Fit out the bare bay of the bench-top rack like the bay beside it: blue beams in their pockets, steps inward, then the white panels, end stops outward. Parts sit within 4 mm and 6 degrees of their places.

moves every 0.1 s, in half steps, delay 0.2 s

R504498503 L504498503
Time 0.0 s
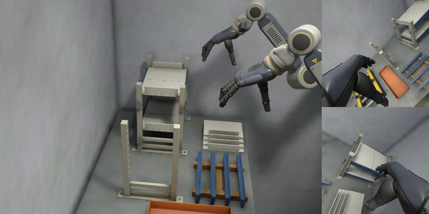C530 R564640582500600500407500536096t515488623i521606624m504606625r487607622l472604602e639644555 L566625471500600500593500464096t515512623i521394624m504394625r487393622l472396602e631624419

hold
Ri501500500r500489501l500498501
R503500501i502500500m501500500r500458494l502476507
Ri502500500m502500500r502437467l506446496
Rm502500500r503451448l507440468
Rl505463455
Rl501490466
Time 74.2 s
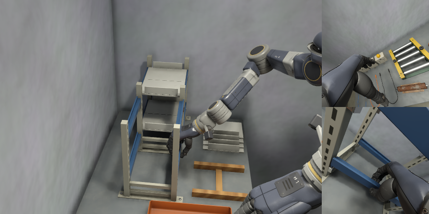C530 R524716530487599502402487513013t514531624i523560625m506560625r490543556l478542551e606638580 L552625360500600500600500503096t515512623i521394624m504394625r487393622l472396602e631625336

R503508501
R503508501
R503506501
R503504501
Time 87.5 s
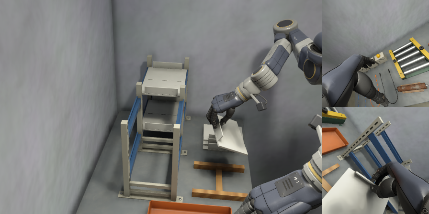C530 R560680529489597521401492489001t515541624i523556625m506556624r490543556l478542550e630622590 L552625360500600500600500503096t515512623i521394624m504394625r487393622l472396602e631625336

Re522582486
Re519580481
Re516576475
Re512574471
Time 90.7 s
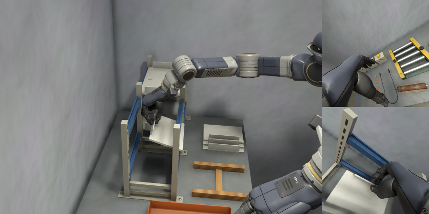C530 R503682535514599500403513522001t515540624i524555625m506557623r490543556l478542550e588639568 L552625360500600500600500503096t515512623i521394624m504394625r487393622l472396602e631625336

R509524518494534485500
R509516518497536490500
R509512520497538495500
R507512517498538496500
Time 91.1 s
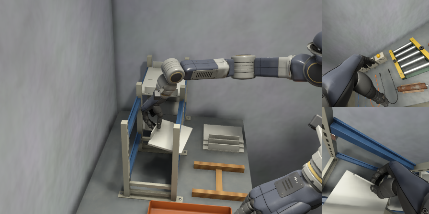C530 R505689537527596490414528543001t515540624i524556625m506557623r490543556l478542550e585640565 L552625360500600500600500503096t515512623i521394624m504394625r487393622l472396602e632625336

R507512517498538496500e494500492
R507512517498538496500e492498493
R506512520498538496500e494502492
R505510518496538497500e493504490
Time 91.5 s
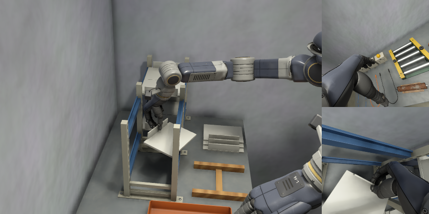C530 R506692541525595480431532565001t515540624i524556625m506557623r490543556l478542550e585641564 L552625360500600500600500503096t515512623i521394624m504394625r487393622l472396602e632625336

R505510518496538497500e494504489
R505512518496538497500e492504489
R505512518497538499500e493504490
R504512516497538499500e493504490
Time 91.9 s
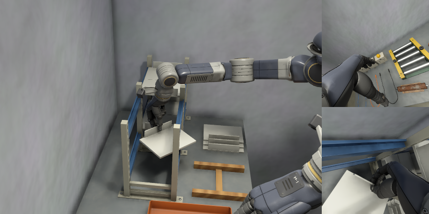C530 R506695544520594472453534582001t515540624i524556625m506557623r490543556l478542550e584642562 L552625360500600500600500503096t515512623i521394624m504394625r487393622l472396602e632625336

R504512516496538497500
R505512518496538497500
R505516522496538500500t503513495
R505524527494538501500
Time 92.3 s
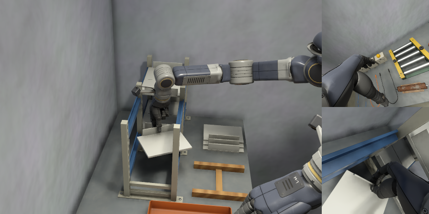C530 R506698548512593465479537591001t515540624i524556625m506557623r490543556l478542550e583643560 L552625360500600500600500503096t515512623i521394624m504394625r487393622l472396602e632625336

R506530533493534499500
R507532535491530500500
R507520526494520501500i498492496m500497499
R504506512
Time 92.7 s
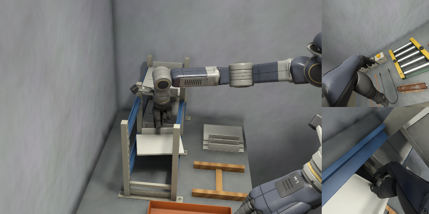C530 R506704553502591459504541591001t515540624i524556625m506557623r490543556l478542550e583646560 L552625360500600500600500503096t515512623i521394624m504394625r487393622l472396602e632625336

R503498501498502501500
hold
hold
R503498501494506492500
